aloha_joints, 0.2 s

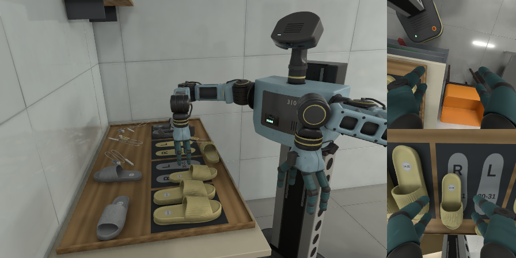R joints 79 68 -76 121 -92 95 -8, 408 -254 117, 1 1 -100, -48 -88 -1, 78, tips 19 -47 131, 19 47 131, -19 47 131, -19 -47 131. L joints 97 66 -79 120 -79 103 126, 398 245 201, 0 0 -100, 34 94 0, 96, tips 19 56 131, 19 -56 131, -19 -57 131, -19 56 131. Torso joints 637. Base. Camera 942 510 599, -57 -73 -37, -78 62 -3
[1.686, 1.144, -1.380, 2.093, -1.379, 1.798, 2.194, 0.86, 0.019, 0.056, 0.131, 0.019, -0.056, 0.131, -0.019, -0.057, 0.131, -0.019, 0.056, 0.131, 1.386, 1.180, -1.326, 2.112, -1.597, 1.660, -0.146, 0.70, 0.019, -0.047, 0.131, 0.019, 0.047, 0.131, -0.019, 0.047, 0.131, -0.019, -0.047, 0.131, 0.637, 0.000, 0.000, 0.000]

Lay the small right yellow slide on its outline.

[1.687, 1.144, -1.380, 2.094, -1.380, 1.799, 2.196, 0.86, 0.019, 0.057, 0.131, 0.019, -0.056, 0.131, -0.019, -0.057, 0.131, -0.019, 0.056, 0.131, 1.386, 1.180, -1.327, 2.112, -1.594, 1.665, -0.146, 0.70, 0.019, -0.047, 0.131, 0.019, 0.048, 0.131, -0.019, 0.047, 0.131, -0.019, -0.047, 0.131, 0.637, 0.000, 0.000, 0.000]
